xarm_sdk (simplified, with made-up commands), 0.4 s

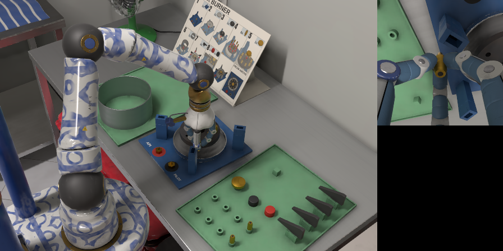R 455 65 159, 0 -1 -100, 71 71 -1, 9, tips 0 -12 146, 11 6 147, -11 6 146. Base. Camera -149 -734 1175, 42 59 -69, 82 -58 0
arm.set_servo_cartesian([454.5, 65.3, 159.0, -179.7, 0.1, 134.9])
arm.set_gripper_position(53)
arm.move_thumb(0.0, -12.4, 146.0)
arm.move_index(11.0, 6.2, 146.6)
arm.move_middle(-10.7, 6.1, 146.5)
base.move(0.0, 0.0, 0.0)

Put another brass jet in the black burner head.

arm.set_servo_cartesian([486.4, 155.6, 150.0, -180.0, -0.1, 135.0])
arm.set_gripper_position(0)
arm.move_thumb(0.0, 3.0, 137.2)
arm.move_index(-9.1, -5.3, 132.9)
arm.move_middle(9.3, -5.3, 132.7)
base.move(0.0, -0.2, 0.0)
